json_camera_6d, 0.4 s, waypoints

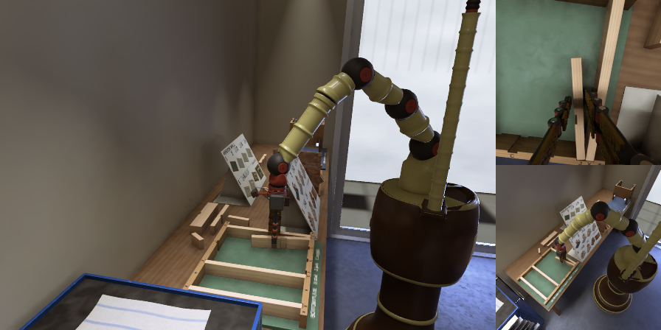R 98 264 1323, -3 96 29, 6 -29 96, 28. Base. Camera 1506, 2 -95 -30
{"arm": {"position": [0.098, 0.264, 1.323], "rotation": [-0.998, -0.050, 0.043, 0.056, -0.291, 0.955], "gripper": 0.028}, "base": [0.000, 0.000, 0.000]}

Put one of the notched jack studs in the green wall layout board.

{"arm": {"position": [0.097, 0.257, 1.320], "rotation": [-0.998, -0.050, 0.043, 0.056, -0.290, 0.955], "gripper": 0.025}, "base": [0.000, 0.000, 0.000]}
